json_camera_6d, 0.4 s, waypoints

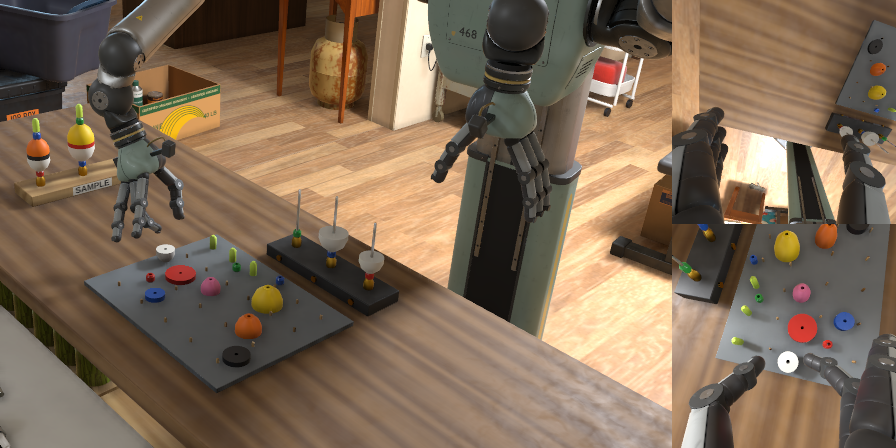R -305 -11 1579, 37 90 21, -49 38 -78, 43, tips 0 -31 145, 23 99 133, 0 30 146, -23 102 129. L 208 -49 1200, -8 88 47, -82 -32 48, 126, tips 0 76 145, 23 -74 147, 0 -74 147, -23 -74 147. Base. Camera 844, 8 -88 -46
{"right": {"position": [-0.305, -0.011, 1.579], "rotation": [0.789, -0.188, -0.585, -0.489, 0.383, -0.784], "gripper": 0.043, "thumb": [0.000, -0.031, 0.145], "index": [0.023, 0.099, 0.133], "middle": [0.000, 0.030, 0.146], "ring": [-0.023, 0.102, 0.129]}, "left": {"position": [0.208, -0.049, 1.200], "rotation": [-0.569, 0.345, -0.747, -0.819, -0.322, 0.475], "gripper": 0.126, "thumb": [0.000, 0.076, 0.145], "index": [0.023, -0.074, 0.147], "middle": [0.000, -0.074, 0.147], "ring": [-0.023, -0.074, 0.147]}, "base": [0.000, 0.000, 0.000]}

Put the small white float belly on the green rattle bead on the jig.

{"right": {"position": [-0.314, 0.015, 1.590], "rotation": [0.787, -0.175, -0.591, -0.501, 0.378, -0.779], "gripper": 0.043, "thumb": [0.000, -0.031, 0.145], "index": [0.023, 0.103, 0.129], "middle": [0.000, 0.030, 0.146], "ring": [-0.023, 0.103, 0.129]}, "left": {"position": [0.208, -0.049, 1.200], "rotation": [-0.569, 0.346, -0.746, -0.819, -0.323, 0.475], "gripper": 0.126, "thumb": [0.000, 0.076, 0.145], "index": [0.023, -0.074, 0.147], "middle": [0.000, -0.074, 0.147], "ring": [-0.023, -0.074, 0.147]}, "base": [0.000, 0.000, 0.000]}
